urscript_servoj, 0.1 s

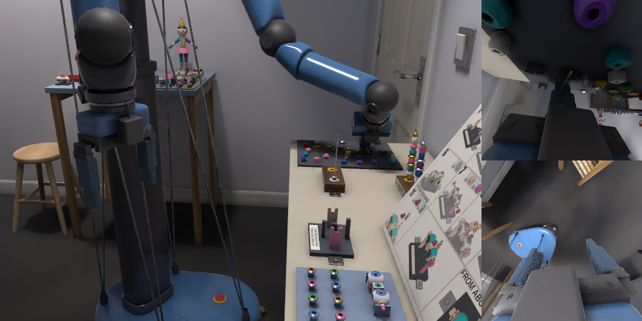R joints 34 1 113 0 -114 -34, 373 -410 132, 0 0 -100, 0 -100 0, 94. L joints -2 23 52 -37 -101 -56, 474 332 27, -36 61 -71, -86 -51 0, 5. Torso joints 806. Base. Camera 887 -777 403, -57 74 -36, 80 61 -1
servoj([0.5866, 0.0261, 1.9669, -0.0001, -1.9931, -0.5866]) # right
rq_move(0) # right
servoj([-0.0420, 0.4031, 0.9122, -0.6501, -1.7659, -0.9780]) # left
rq_move(241) # left
set_torso([0.806])
set_base([0.000, 0.000, 0.0000])

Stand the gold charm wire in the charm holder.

servoj([-0.0423, 0.4025, 0.9131, -0.6502, -1.7667, -0.9781]) # left
rq_move(255) # left
set_base([0.000, 0.000, -0.0001])
